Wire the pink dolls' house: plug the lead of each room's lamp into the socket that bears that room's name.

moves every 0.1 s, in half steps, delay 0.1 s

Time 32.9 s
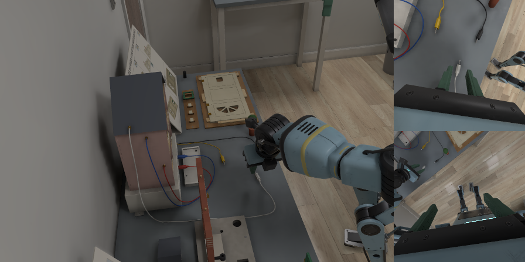C539 R583593487499600500529501596110e615565552 L533692435491593536598501522027e586625358

L500536500
L500524500
L500512500
L500506500
hold
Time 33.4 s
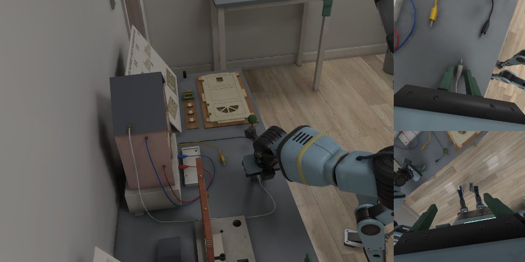C539 R583593487499600500529501596110e615565552 L532701434492593537598500520027e585627359

hold
L500500500499500498473
hold
hold
hold
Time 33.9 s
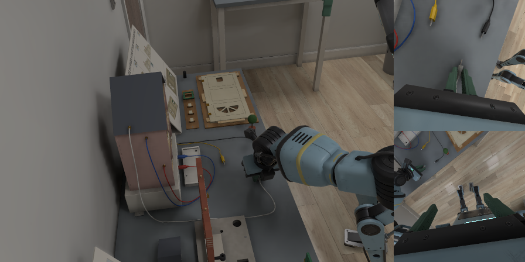C539 R583593487499600500529501596110e615565552 L532701434493593536598500520011e585627359

hold
hold
L498486501500498500500
L496470500500492500500
L488460499500480500500
L481460498500470500500
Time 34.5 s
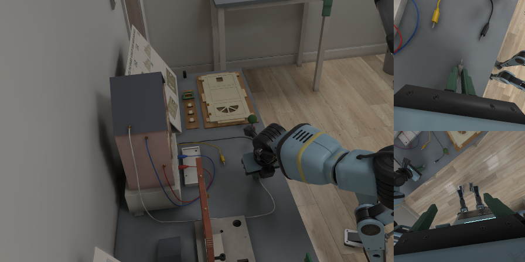C539 R583593487499600500529501596110e615565552 L532698434492593536597500523011e586626359

L472462498500466500500e496482502
L468466499500464500500
L463472499498464501500
L460478500498464501500
L457484500500464500500
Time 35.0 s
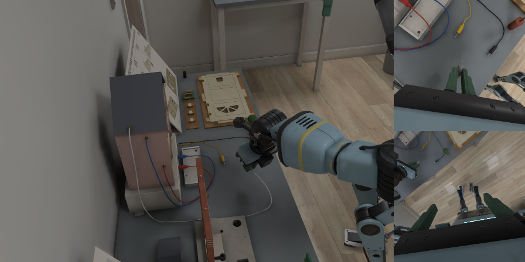C539 R583593487499600500529501596110e615566552 L524688434481593532585500552011e585623360

L454486499500464500500
L454490499501464502500
L454492499501464502500
L453496497498464501500
L454498499498464501500e474492529
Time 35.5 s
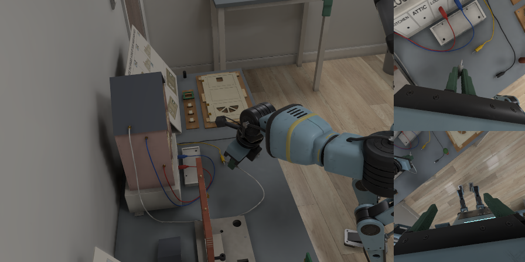C539 R583593487499600500529501596110e615566552 L512685434471593524563500578011e580622364

L454500499500464500500e473492532
L454502499500466500500e475496531
L454506499500466500500
L456510498498464501500
L456514498498464501500
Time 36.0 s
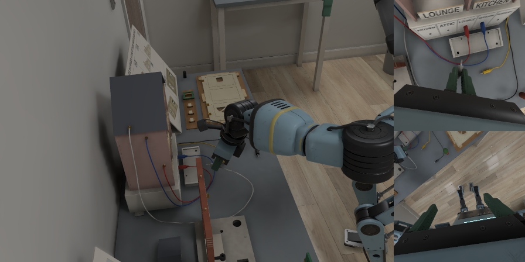C539 R583593487499600500529501596110e615566552 L500685433465593513533500594011e573621373

L456518498500464500500
L458520497501464502500
L461522498499466503500
L467522497500474500500
L472518498500484500500
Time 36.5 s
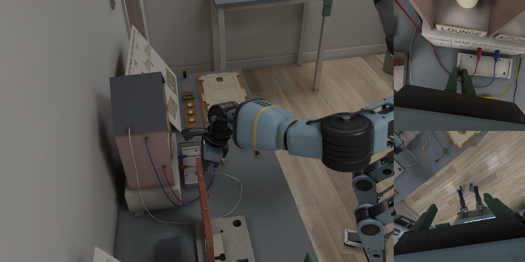C539 R583593487499600500529501596110e615566551 L488690432462593500500500600011e566624384

L479512498500492500500
L488506499
L496502500
hold
hold
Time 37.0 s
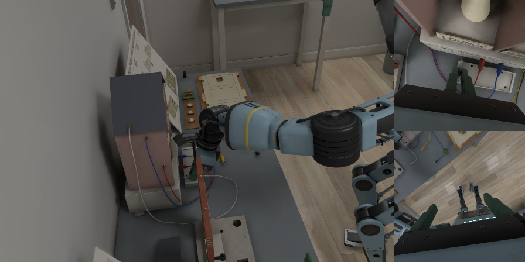C539 R583593487499600500529501596110e615566551 L483693432463593497492500600011e564626389

hold
L497498499
L495498498
L493500499
L493500499500498500500
L490500498
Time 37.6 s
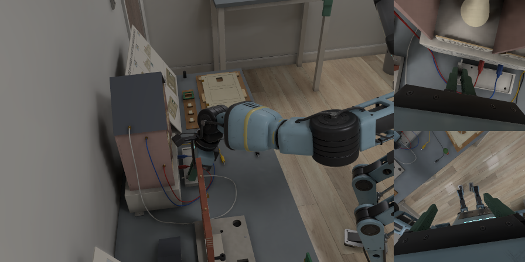C539 R583593487499600500529501596110e615566552 L482693432463593497492500600011e563626389

L490500498
L488500499e497492511
L488500499e497494511
L488498499
L484498499
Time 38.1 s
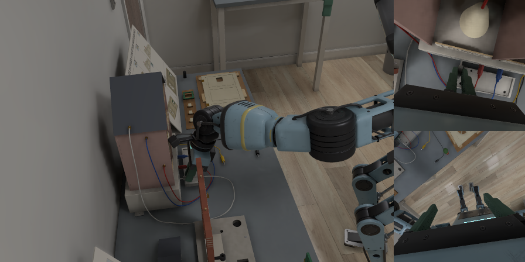C539 R583593487499600500529501596110e615566552 L480693431464593497491500600011e562625392

L484498499
L484496499
L484498499
L481498498500500504500
L479498498
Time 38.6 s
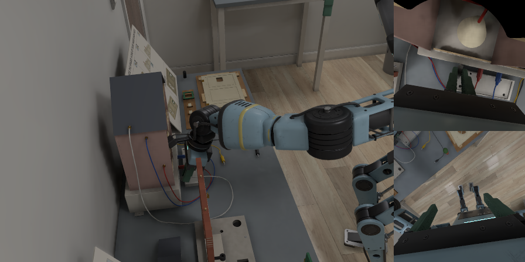C539 R583593487499600500529501596110e615566552 L477693431464593496491500600011e562626394

L481496498
L498502501500500500500
L498500501500500504500
hold
hold
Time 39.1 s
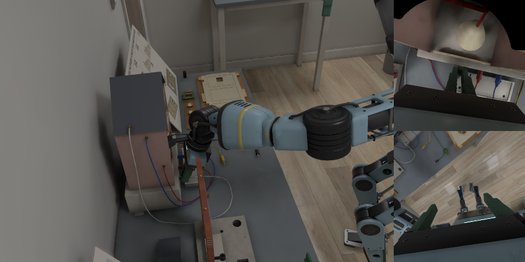C539 R583593487499600500529501596110e615566552 L477693431464593496491501600011e561626395

hold
hold
L501496502
L503496501
hold
L504496503501500502500
